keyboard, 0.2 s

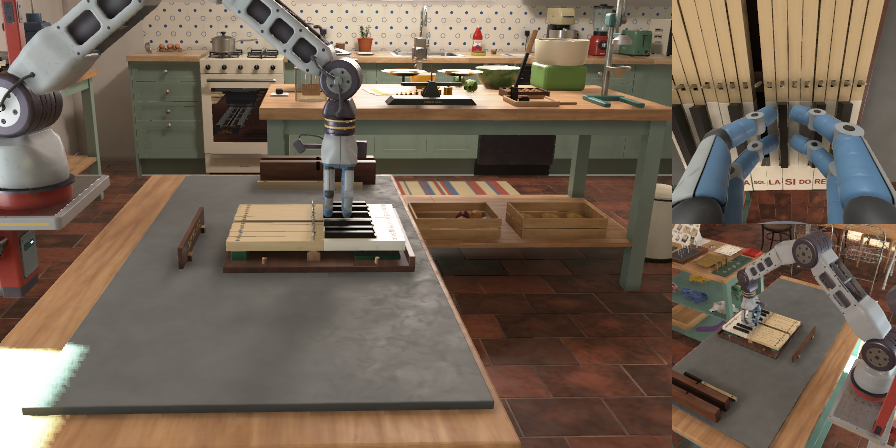R 6 387 1296, -2 100 0, -4 0 100, 13, tips 18 -14 146, 18 15 146, -18 15 146, -18 -14 147. Base. Camera 1286, 0 31 95, 100 -1 0

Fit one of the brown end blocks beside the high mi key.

> a2 r24 w16 z7 thumb 0 -5 0 index 0 4 0 middle 0 4 0 ring 0 -6 0
